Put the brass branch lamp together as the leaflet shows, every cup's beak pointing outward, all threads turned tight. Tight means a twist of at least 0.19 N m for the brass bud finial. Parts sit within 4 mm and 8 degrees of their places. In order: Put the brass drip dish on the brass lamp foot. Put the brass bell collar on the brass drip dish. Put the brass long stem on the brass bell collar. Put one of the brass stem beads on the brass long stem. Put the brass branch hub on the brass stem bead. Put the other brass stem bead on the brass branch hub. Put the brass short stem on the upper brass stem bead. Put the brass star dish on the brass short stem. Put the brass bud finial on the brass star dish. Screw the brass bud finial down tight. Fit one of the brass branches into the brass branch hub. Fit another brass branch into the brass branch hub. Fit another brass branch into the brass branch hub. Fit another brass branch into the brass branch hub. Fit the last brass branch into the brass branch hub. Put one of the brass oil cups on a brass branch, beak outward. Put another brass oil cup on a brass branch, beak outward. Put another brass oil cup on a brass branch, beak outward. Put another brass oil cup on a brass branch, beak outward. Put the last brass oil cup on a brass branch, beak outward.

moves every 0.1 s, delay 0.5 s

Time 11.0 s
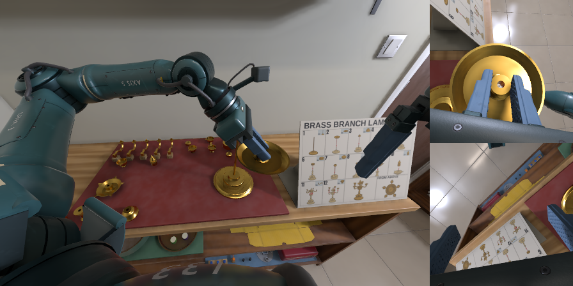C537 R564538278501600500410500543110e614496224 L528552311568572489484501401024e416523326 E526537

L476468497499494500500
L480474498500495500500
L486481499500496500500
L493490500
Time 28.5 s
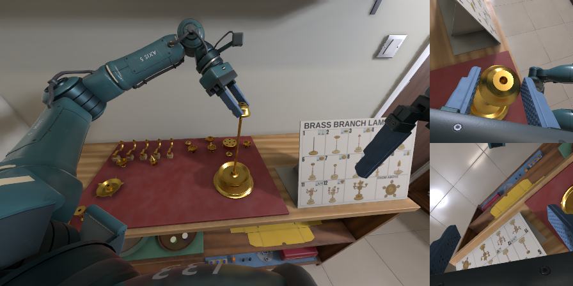C537 R564538278501600500410500543110e614496224 L519541342563572470458499409051e420530329 E526537

hold
L501504500
L501508499
L500508499
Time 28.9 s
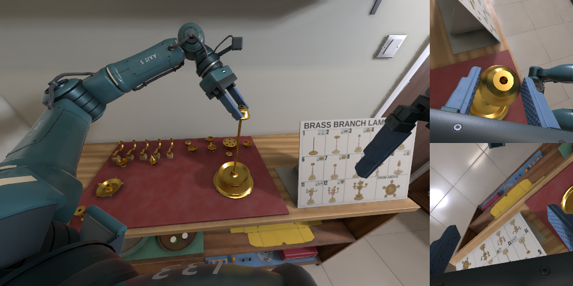C537 R564538278501600500410500543110e614496224 L519543342563572470458499409051e420530329 E526537

L499506500
L498503501
L496501502
L498500501
L499500500
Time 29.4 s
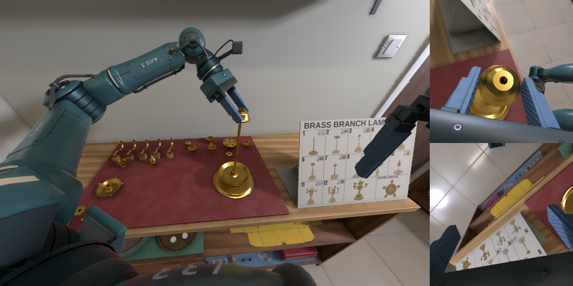C537 R564538278501600500410500543110e614496224 L519545342563572470458499409051e419531329 E526537

hold
L500499500
hold
hold
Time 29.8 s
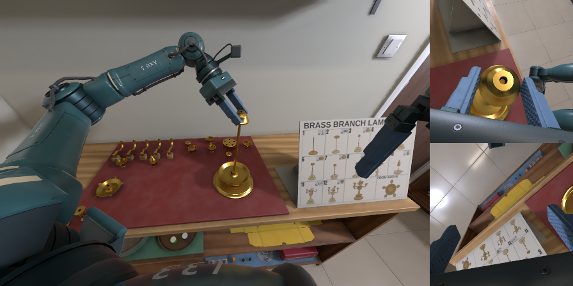C537 R564538278501600500410500543110e614496224 L518546342563572470458500409051e418532329 E526537

L499515500
L499531500e493510498
L499542500e493513498
L499546500e493517498
